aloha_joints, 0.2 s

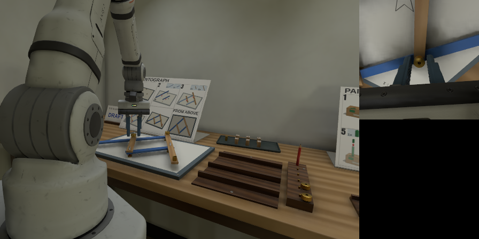R joints -44 23 117 0 40 163, 387 317 834, 0 -1 -100, -88 48 0, 27. Torso joints 394. Camera -25 -360 1038, 68 71 -18, 73 -68 5
[-0.771, 0.401, 2.046, -0.006, 0.700, 2.842, 0.24, 0.394]

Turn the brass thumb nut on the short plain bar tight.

[-0.772, 0.400, 2.049, -0.010, 0.696, 2.374, 0.24, 0.394]
